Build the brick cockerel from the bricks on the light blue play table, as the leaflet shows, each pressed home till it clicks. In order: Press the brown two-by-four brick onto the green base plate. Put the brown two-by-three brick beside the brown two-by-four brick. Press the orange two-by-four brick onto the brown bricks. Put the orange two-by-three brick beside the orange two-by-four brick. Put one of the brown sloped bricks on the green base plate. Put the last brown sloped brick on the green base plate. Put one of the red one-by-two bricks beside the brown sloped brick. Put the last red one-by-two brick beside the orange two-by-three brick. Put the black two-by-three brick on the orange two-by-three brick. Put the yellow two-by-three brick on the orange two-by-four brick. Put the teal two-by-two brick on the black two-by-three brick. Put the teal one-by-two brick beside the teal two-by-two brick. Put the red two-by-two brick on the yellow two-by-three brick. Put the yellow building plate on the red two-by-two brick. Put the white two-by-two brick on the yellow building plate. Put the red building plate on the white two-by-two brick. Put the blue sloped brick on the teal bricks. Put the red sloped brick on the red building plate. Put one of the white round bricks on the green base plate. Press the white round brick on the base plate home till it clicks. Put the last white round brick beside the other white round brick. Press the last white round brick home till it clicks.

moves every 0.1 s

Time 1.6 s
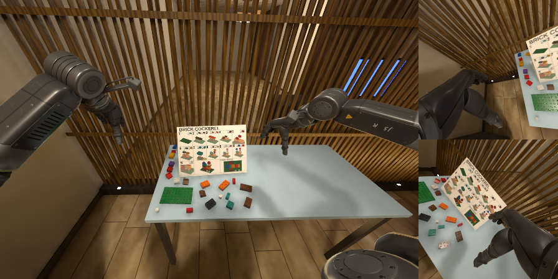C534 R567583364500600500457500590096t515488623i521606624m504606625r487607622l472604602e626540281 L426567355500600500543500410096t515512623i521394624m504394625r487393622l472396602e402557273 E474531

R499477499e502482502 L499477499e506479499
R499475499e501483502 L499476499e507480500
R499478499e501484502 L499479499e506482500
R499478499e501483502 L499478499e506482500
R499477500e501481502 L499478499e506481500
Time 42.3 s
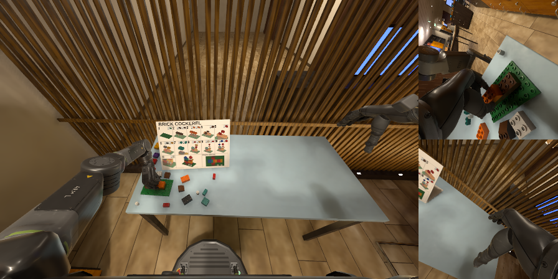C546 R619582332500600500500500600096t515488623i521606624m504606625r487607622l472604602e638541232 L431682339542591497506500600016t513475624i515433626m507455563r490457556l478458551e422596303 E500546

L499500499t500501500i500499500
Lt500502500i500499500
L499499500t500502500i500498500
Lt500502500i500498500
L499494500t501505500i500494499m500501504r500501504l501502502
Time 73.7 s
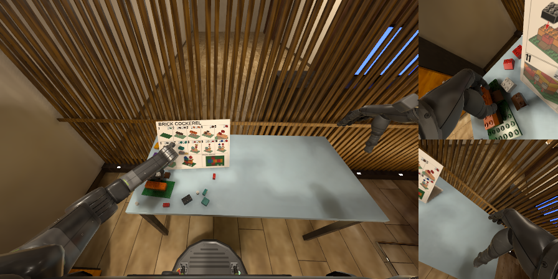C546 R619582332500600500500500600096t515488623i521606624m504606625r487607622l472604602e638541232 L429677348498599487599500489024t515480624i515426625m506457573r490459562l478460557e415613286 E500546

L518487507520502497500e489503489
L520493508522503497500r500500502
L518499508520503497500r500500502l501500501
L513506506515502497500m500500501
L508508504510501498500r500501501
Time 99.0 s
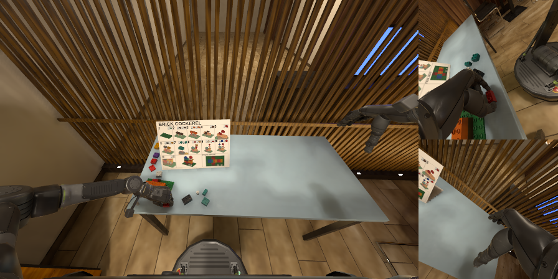C546 R619582332500600500500500600096t515488623i521606624m504606625r487607622l472604602e638541232 L447688314500600499400500495018t515477624i515431626m506456574r490460566l479461560e382588276 E500546

Lt501500500
Lt501487497i502515496m500500499r500500499l500499499
Lt502475492i504526490m500500497r500500497l501500497
L499496500i504523491l501500497
L499488500t502478494i503521493m500500497r500500497l501500497e496490501
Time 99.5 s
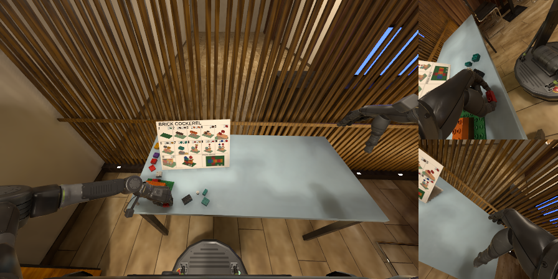C546 R619582332500600500500500600096t515488623i521606624m504606625r487607622l472604602e638541232 L447687314500600500400500495015t515475624i516434625m506456571r490460563l479461557e382587276 E500546

L495483502501501499500t502479494i503520493m500500497r500500497l501500497e493487498
L489481506503502498500t502480495i502519494m500500497r500500497
L480482512504504496500t502482495i503517495m500500497r500500497l500500498
L470482517505506494500t502484496i503515496m500500497r500499497l500500498
L464484521506507493500t501486497i502514496m500500497l500499498
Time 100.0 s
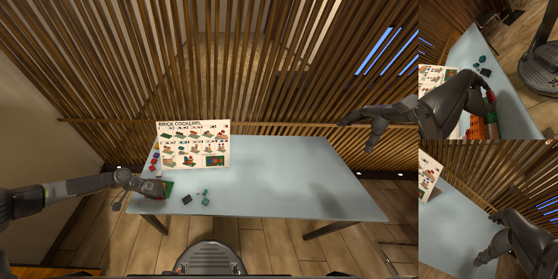C546 R619582332500600500500500600096t515488623i521606624m504606625r487607622l472604602e638541232 L438678320506600506400506502015t515475624i516434626m506456566r490460559l479461553e377583272 E500546

L461486524507508492500t501487497i501513496m500500497r500499498
L463491523507508492500t501488497l500499499
L469496519506508493500i502512497m500499498r500499499l500499499
L479502513504506495500
L487507508502503497500t501486497i502513497r499499499l500499499
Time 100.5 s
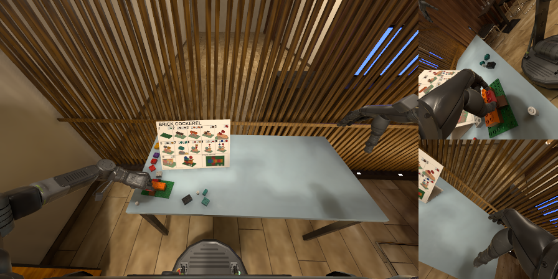C546 R619582332500600500500500600096t515488623i521606624m504606625r487607622l472604602e638541232 L424675329519597514403517515016t515475624i515434625m506455563r490459557l479459551e378586270 E500546

L494509503501501499500t501485496i502514496r499499499e505505506
L498506501
L499501501t501487497r500499499
Li502513496
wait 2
Lt501484496i502516496
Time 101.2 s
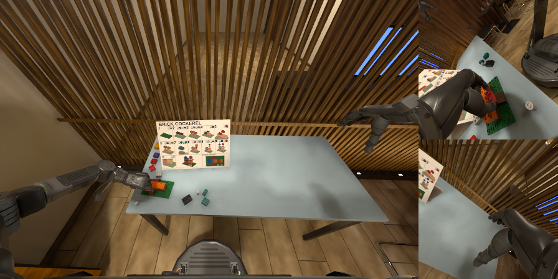C546 R619582332500600500500500600096t515488623i521606624m504606625r487607622l472604602e638541232 L423677330519597514403517515016t515475624i515434625m506455563r490457556l478459551e379587271 E500546

Lt502482496i503517495
Li503518495
Lt501484496i502517495
Lt501486497i502515496
L500500500t501489497i502512497
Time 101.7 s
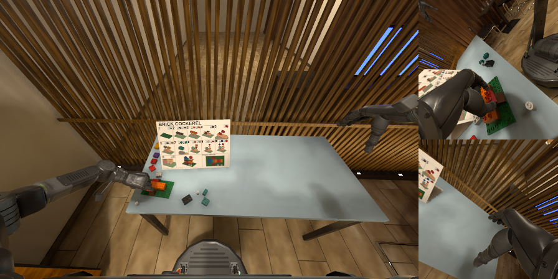C546 R619582332500600500500500600096t515488623i521606624m504606625r487607622l472604602e638541232 L423677330519597514403517515015t515475624i515434625m506455563r490457556l478459551e379587271 E500546

L500504501500501499500t501490498i502511498
L501508503500502498500t500491498i501510498
L500508503t501491498
L500505502t501493499i501508498
Lt500495499i501506498m500500502r500500501l500500501
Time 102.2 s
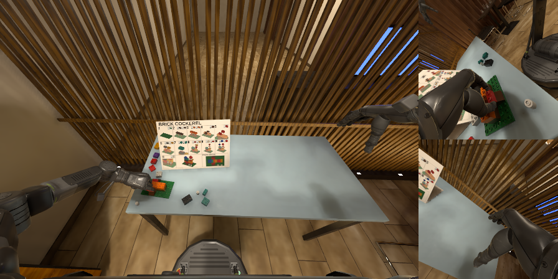C546 R619582332500600500500500600096t515488623i521606624m504606625r487607622l472604602e638541232 L423680331521597514403519517016t515476624i515433626m506455563r490457556l478459551e381590273 E500546

L501501500t500496499i501505499m500501503r500501503l501501502
L502500499m500501504r500501503l501501503
L503500500t501491498i501509498
L502499501t501486497i502514496m500499500
L502499502t501485497i502515496m500499498r500499498l500499499
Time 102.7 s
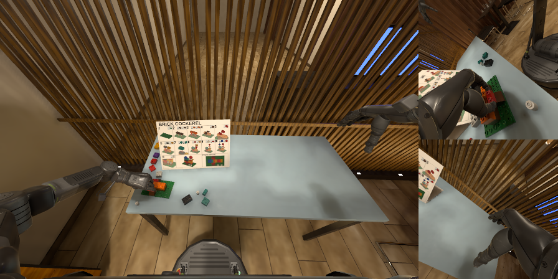C546 R619582332500600500500500600096t515488623i521606624m504606625r487607622l472604602e638541232 L424680331521597514403519517016t515476624i515434626m507456566r490458559l479460554e382590273 E500546

L501499503500500501500l500499498
L501500504498500503500t501484497i502515496m500500498r500499498
L502500504496500506500t501486497i502514496r500499498
L504500503493500509500t501489498i502512497l500500499
L505500503492500511500t501491498i502509498m500499499
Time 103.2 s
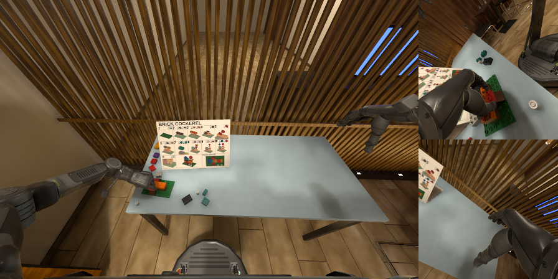C546 R619582332500600500500500600096t515488623i521606624m504606625r487607622l472604602e638541232 L425680332514599509402512516016t515475625i515434626m507456564r490457556l478459551e383589277 E500546

L504501503491500512500t501490497i501510497
L503501502494500509500t501483496i502517495m500500501r500500501l501500501
L501502501497501505500t502476493i503523492
L500503500t503470490i505529489m500501500
L499505499499500500500i505529488m500500499r500500499l500500499
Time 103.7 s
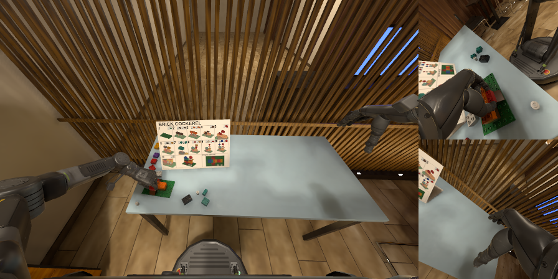C546 R619582332500600500500500600096t515488623i521606624m504606625r487607622l472604602e638541232 L426681333501600500401501516015t515475624i515434625m507455564r490457557l479459552e385587282 E500546

L499506498i505528489
L499506498t502472490
L499505499
L499505499t502470489i501530487
Lt502469488i501532486
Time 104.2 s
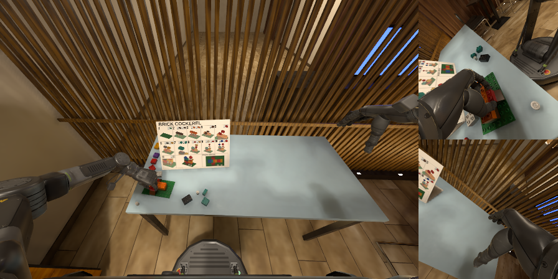C546 R619582332500600500500500600096t515488623i521606624m504606625r487607622l472604602e638541232 L425682334501600500401501515014t516474624i518434626m507455563r490457556l478459551e386588282 E500546

Lt502470489i502530487
L499503499t503474492i503526490
L499502499t503478493i503522492
Lt502482495i500519494
Lt501483496i498517495
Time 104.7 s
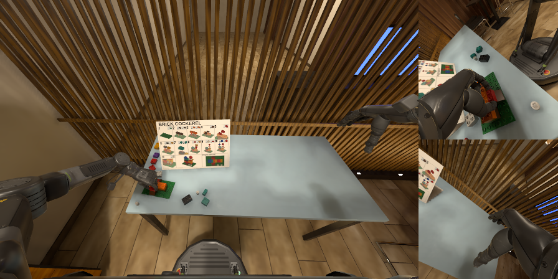C546 R619582332500600500500500600096t515488623i521606624m504606625r487607622l472604602e638541232 L426682333501600500401501516015t516474624i517434626m507455563r490457556l478459551e386588282 E500546

hold
Lt502484496i502516495
Lt502485496i501515495
Lt501493498i501508498
L499501500t500500501i501500500
L499500500t500501500i501499500
Lt500501500i500498500
L500499500t500502499i500498500
Lt500502500i500498500
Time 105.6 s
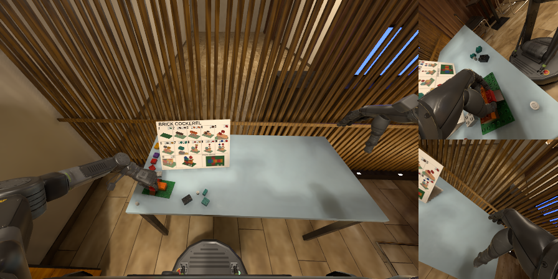C546 R619582332500600500500500600096t515488623i521606624m504606625r487607622l472604602e638541232 L426682333501600500401501516019t515477624i516431626m507455563r490457556l478459551e386588282 E500546

L500494500t500505500i500494500m500501504r500500503l500500502e498494502
L499487499t500503500m500502507r500501504l500501503
L502482499500501500500m500502507r500503505l501502506
L506482498499503500500m500500506r500502505
L515485497498507500500m500499504r499500504l500500503
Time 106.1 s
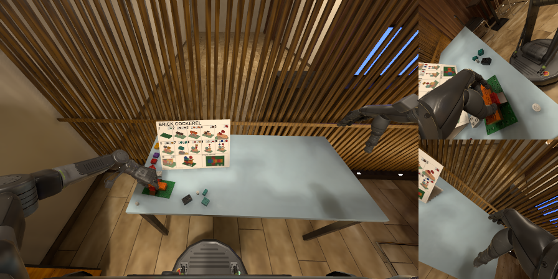C546 R619582332500600500500500600096t515488623i521606624m504606625r487607622l472604602e638541232 L427676333501600499402501517025t515481624i516425626m507457571r490460562l479461556e384584282 E500546

L526489496497512501500m500499503r500499503l500500502
L540493494495519502500r500500502l500500502
L553496493494524503500e533503534
L561499491494527504500r500501501e544505540
L565501490494529504500e554507540
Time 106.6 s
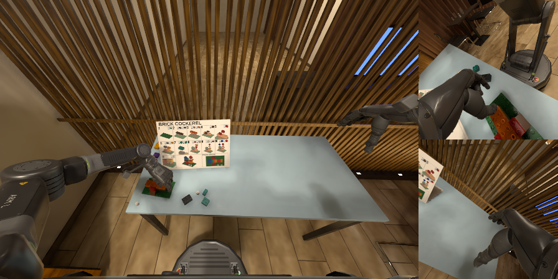C546 R619582332500600500500500600096t515488623i521606624m504606625r487607622l472604602e638541232 L448673329496600492413500549025t515481624i516425626m507456574r490460565l478461559e396584294 E500546

L563503490494529504500r500500501e560510536
L557505490495526505500e561510529
L546507491496521504500e555510520
L533509494498515503500
L519508496499509502500
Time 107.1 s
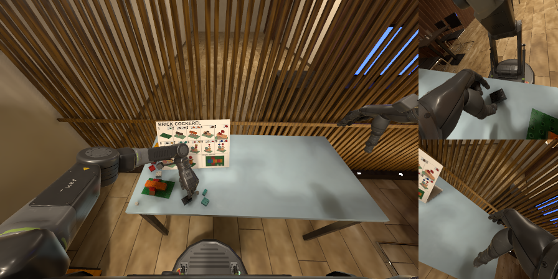C546 R619582331500600500500500600096t515488623i521606624m504606625r487607622l472604602e637541232 L473676325484598488440500580025t515481624i516425626m507456574r490460566l478460559e423589307 E500546

L508504498
L501501499500501500500
hold
hold
hold
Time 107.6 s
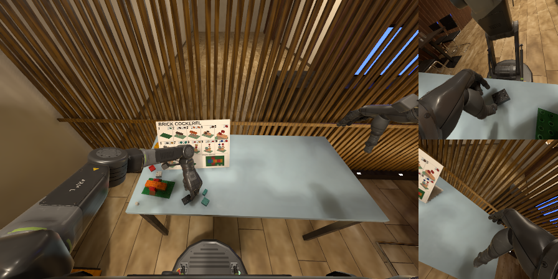C546 R618582331500600500500500600096t515488623i521606624m504606625r487607622l472604602e638541232 L476677324483598488443500582025t515481624i516425626m507456574r490460566l478460559e427591307 E500546

hold
L499499499
hold
hold
hold
L495503496
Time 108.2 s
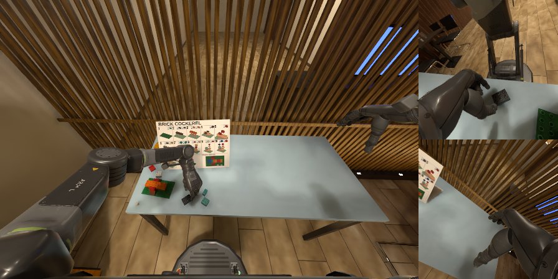C546 R619582332500600500500500600096t515488623i521606624m504606625r487607622l472604602e637541232 L476677324483598488443500582025t515481624i516425626m507456574r490460566l478460559e427591307 E500546

L491507492
L489514490
L491518493
L495519496
L498516498t500498501i499503500
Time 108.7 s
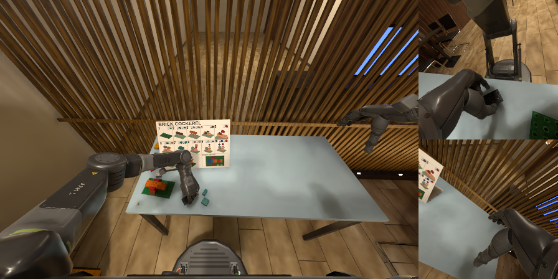C546 R619582332500600500500500600096t515488623i521606624m504606625r487607622l472604602e638541232 L472683321483598488443500582025t515481624i516425626m507456574r490460566l478460559e426595305 E500546

L500510499t500496501i499505500
L500505500t501495500i500505500
Lt500494500i500506500
L499500500t500495499i500505499
Lt501483496i502517496m500500498r500500498l501500499
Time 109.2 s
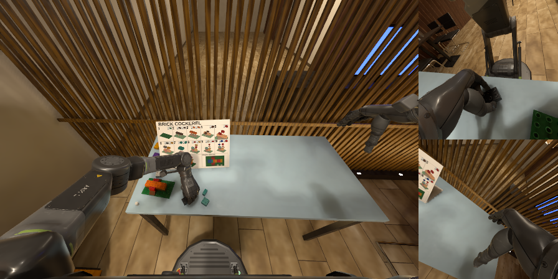C546 R619582332500600500500500600096t515488623i521606624m504606625r487607622l472604602e637541232 L472688321483598488443500582017t515475625i515431626m507456574r490460566l478460559e427597304 E500546

Lt503471490i505529489m500500497r500500497l501500497
Lt503468488i505531487m500500497r500500497
L499494499t503471490i503528489m500500497r500500497l500500498
L499485499t504473490i500527489m500500497r500500497l500500498
L493476502499502500500t505474491i502525490m500500497r500500497l500500498e489484506
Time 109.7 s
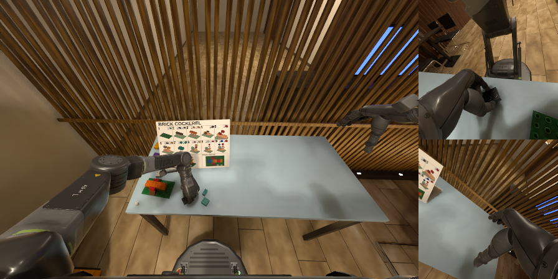C546 R619582331500600500500500600096t515488623i521606624m504606625r487607622l472604602e637541232 L472685321483598488443500582014t514474624i515433625m507456569r490460562l479460556e426595305 E500546

L485473506498507500500t504479494i504520494m500500497r500500497l500499498e491481507
L472473511496513501500t503483495i503516495m500500497r500499497l500499498e495482507
L459475516494519502500t502486497i502513497m500500497l500499498e500484506
L447478521493523503500t501489497i501511497m500500497r500499498l500499498e506488507
L440481524492527504500m500499498l500499498e512491507
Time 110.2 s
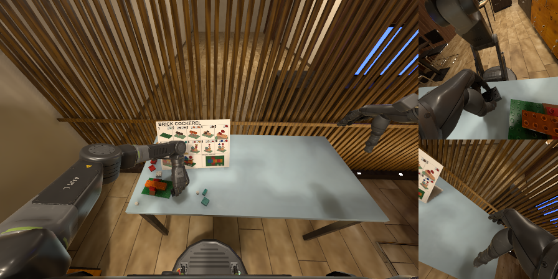C546 R619582332500600500500500600096t515488623i521606624m504606625r487607622l472604602e638541232 L456673327478596486464505593015t516474624i515433625m507456564r490459558l478459552e424587308 E500546

L438486524492528505500r499499499e515495506
L440491523493527506500t501485496i502514496m500499499e517499505
L446495521494525506500t502480495i503518495r499499499e517502502
L454498517495522505500t501479494i503520494r500499499e515504501
L467504512497516504500t501479494
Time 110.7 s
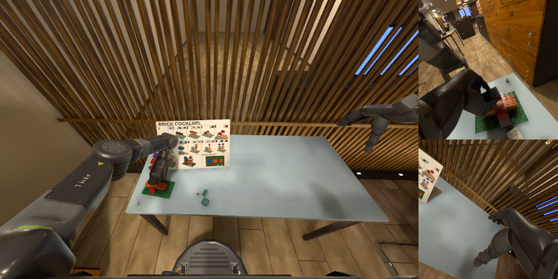C546 R619582331500600500500500600096t515488623i521606624m504606625r487607622l472604602e638541232 L430668338465593487503515599015t516474624i515433625m507455563r490458556l478458551e431586310 E500546

L478509508499510503500t501480494
L489510503500505502500t502481495i503519495
Lt502483495i503517495r500499500
hold
Lt501485496i502515496
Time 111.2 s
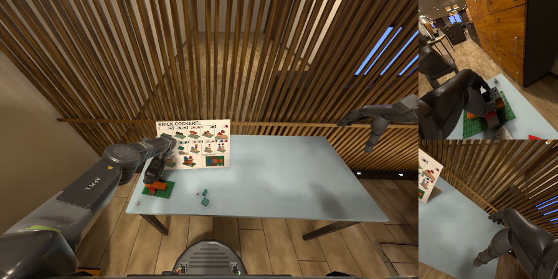C546 R619582331500600500500500600096t515488623i521606624m504606625r487607622l472604602e638541232 L422671341461591490515517597015t516474624i515433625m507455563r490457556l478458551e435590309 E500546

Lt501486496i502514496
hold
Lt501486497
Lt501485496
Lt501483495i502516495
hold
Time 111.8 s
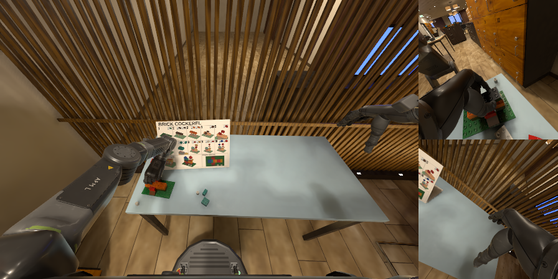C546 R619582331500600500500500600096t515488623i521606624m504606625r487607622l472604602e638541232 L422672341460591490515517597015t515474624i515433625m507455563r490457556l478458551e435590309 E500546

hold
L499505501499501500500t501482495i502518495
L499509501t501481495
L501509499
L500505499500500501500t501482495
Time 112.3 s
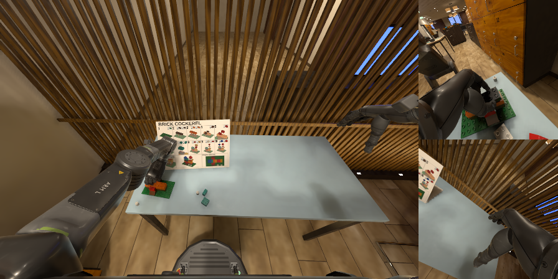C546 R619582331500600500500500600096t515488623i521606624m504606625r487607622l472604602e637541232 L422674341460591489516518597015t515474624i515433625m507455563r490457556l478458551e441595307 E500546

L498503499t501484496i503517495
Lt501485496i503515495
L496500499t501486497i503514496
L495500499i502514496e492499501
L495500498500500499500t501481494i502519494e480494502
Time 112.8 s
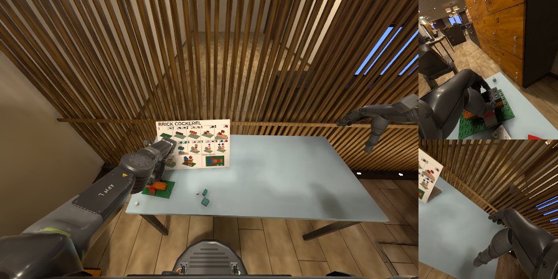C546 R618582332500600500500500600096t515488623i521606624m504606625r487607622l472604602e637541232 L421675341460591489515519597015t515474624i516433625m507455563r490457556l478458551e444597306 E500546

L496500496502500497500t502479494i503520494e464488505
L495500495505500493500i503520494e450482503
L495501495507500489500t502480494
L495501496509500487500
L495501496509500487500
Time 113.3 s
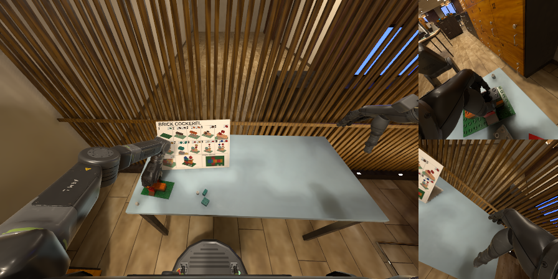C546 R619582332500600500500500600096t515488623i521606624m504606625r487607622l472604602e638541232 L420676340472596498517508598015t515474624i515433625m507455563r490457556l478458551e422589306 E500546

L497502497t502482495i503519495
L499504498502500496500t502478493i504522493
L501505499t503466486i505533485m500500501
L500507499t503463484i506537483
L500510499t503463484i505537482
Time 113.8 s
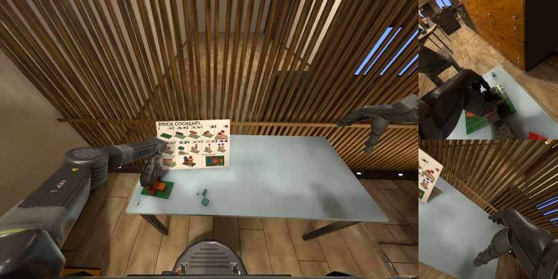C546 R619582332500600500500500600096t515488623i521606624m504606625r487607622l472604602e637541232 L420676340479598503517501598014t517473624i517433625m507455563r490457556l478458551e415587305 E500546

L500513498m500500499
L501512499
L502510500t503466486i506534485
L501507500t502472490i505528489
L500503500t501477493i504524492
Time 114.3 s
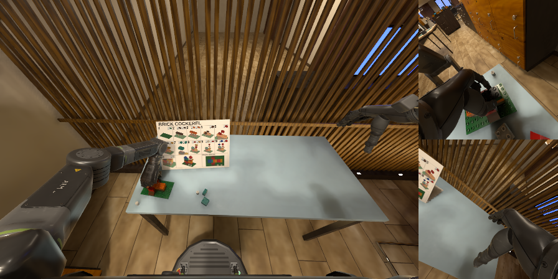C546 R618582332500600500500500600096t515488623i521606624m504606625r487607622l472604602e637541232 L420677340479598503518501598014t519473624i524433626m507455562r490457556l478458551e416588306 E500546

Lt499480494i499522493
L498502500t499473490i495527489
Lt503473490i500528489
Lt505475492i503526491
Lt506477493i504523492
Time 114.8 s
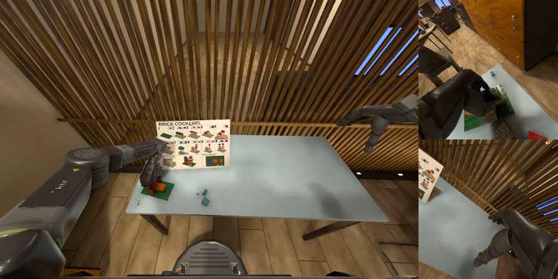C546 R619582332500600500500500600096t515488623i521606624m504606625r487607622l472604602e638541232 L420677340479598503518501598014t514473624i515433625m507455562r490457556l478458551e415588305 E500546

Lt503488497i502512497
L499502499t499500500i499500500
L498501500t499501500i499499500
L498500500t499501500i499499500
L499499500t500501500i500499500
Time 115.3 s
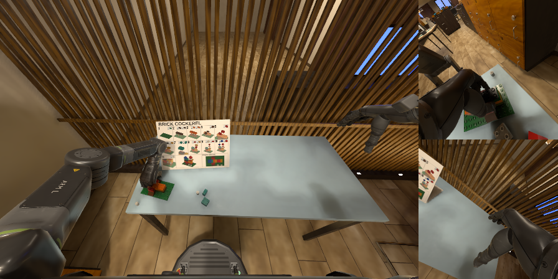C546 R619582332500600500500500600096t515488623i521606624m504606625r487607622l472604602e638541232 L419677340479598503518501598018t513475624i514430626m507455562r490457556l478458551e416588305 E500546

L499498499t500502500i500498500
L499494499t501506500i500494500m500501504r500502503l500501503
L499488499i501496500m500501506r500501503
L498481501500497500500t502503500m500500506r500502507l501502506
L495477502500491500500m499500506r500501505l500501503
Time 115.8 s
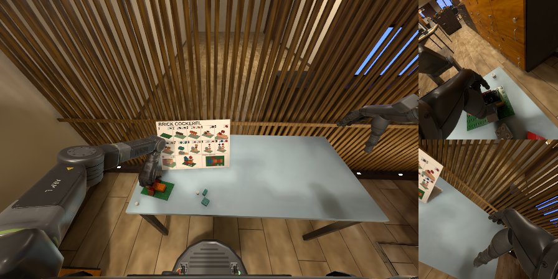C546 R619582332500600500500500600096t515488623i521606624m504606625r487607622l472604602e638541232 L419672340479598502515501599025t514481624i515425626m507456569r490459562l478460556e413585305 E500546

L492475504500483499500m499500505r500500503l500500503
L489475506500475498500m500501504r500500502l500500502
L486474508500468498500m500500502r500500502e493490500
L483472510501462497500e492490501
L480471512501459497500m500500501r500501501l501500501e491491498
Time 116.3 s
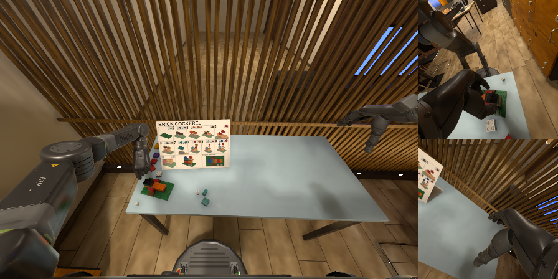C546 R619582332500600500500500600096t515488623i521606624m504606625r487607622l472604602e638541232 L413659344484598493464501593025t515481624i515425626m506456574r490459565l478460558e409580304 E500546

L478472511501459497500r500501501
L479473511502459498500
L479472510502459499500l500501501
L479473510503458499500
L479473510503458499500
